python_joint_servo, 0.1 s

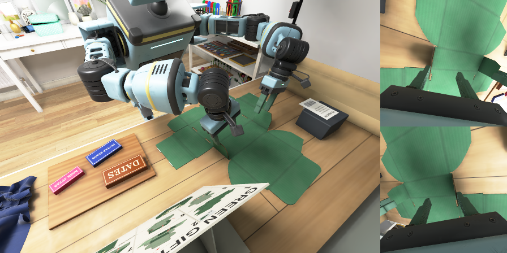R joints 127 23 -89 63 -74 81 -139, 652 -113 90, 1 33 -95, -3 -94 -33, 63. L joints 129 20 -92 61 -72 80 -142, 655 94 90, 0 -32 -95, -2 -95 32, 63. Torso joints 294. Base. Camera 888 -439 503, -57 44 -69, 63 77 -2
right.servo_j([2.223, 0.406, -1.556, 1.106, -1.290, 1.407, -2.424])
right.gripper.move(0.063)
left.servo_j([2.244, 0.352, -1.597, 1.062, -1.258, 1.392, -2.471])
left.gripper.move(0.063)
torso.move(0.294)
base.move(0.000, 0.000, 0.000)

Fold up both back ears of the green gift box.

right.servo_j([2.176, 0.406, -1.520, 1.101, -1.255, 1.354, -2.452])
right.gripper.move(0.042)
left.servo_j([2.213, 0.357, -1.596, 1.064, -1.197, 1.320, -2.494])
left.gripper.move(0.042)
torso.move(0.293)
